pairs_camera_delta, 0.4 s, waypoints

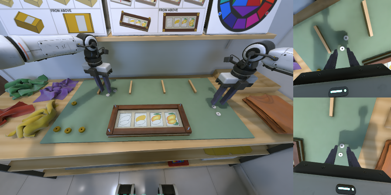R 378 24 518, 0 70 72, 100 -2 2, 38. L -244 -45 586, 0 70 71, 97 17 -16, 38. Base. Head 0 46. Camera 443, 0 -70 -72

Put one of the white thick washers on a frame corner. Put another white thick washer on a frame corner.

R: position x=-1 y=+23 z=+26 rotation rx=+0.1 ry=+0.2 rz=-0.1 | L: position x=+1 y=+24 z=+24 | base forward=+0 left=+0 turn_left=+0.0
